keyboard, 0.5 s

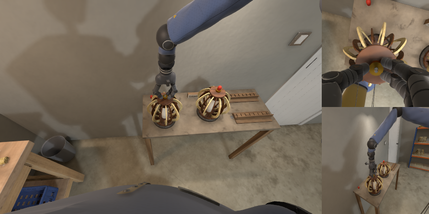R 23 603 540, -1 100 0, 97 1 25, 22, tips 0 -24 177, 15 20 178, -15 21 178. Base. Head 8 53. Camera 865, 0 80 60, 100 0 0

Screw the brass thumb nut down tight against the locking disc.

> w2 e54 x15
